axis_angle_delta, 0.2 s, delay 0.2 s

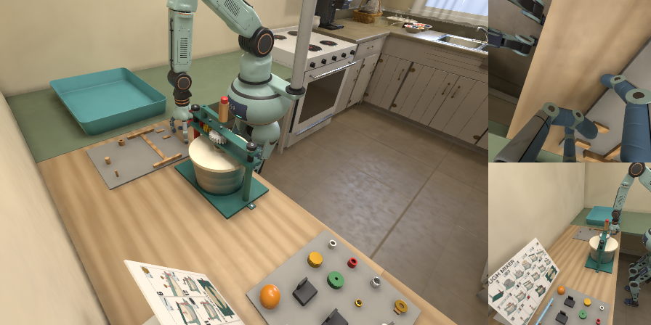R 352 -29 17, -3 0 -100, 100 -3 -3, 84, tips 0 28 101, 53 31 147, -53 31 146. Base. Camera 828 817 661, -55 -53 -64, -74 67 7

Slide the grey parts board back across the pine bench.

position: 1.4 0.0 -0.1; rotation: 0.00 0.00 1.00 0.5; gripper: 8.5; thumb: 0.0 0.1 0.2; index: 0.0 0.0 0.0; middle: 0.0 0.0 0.0
base: 0.0 0.0 0.0
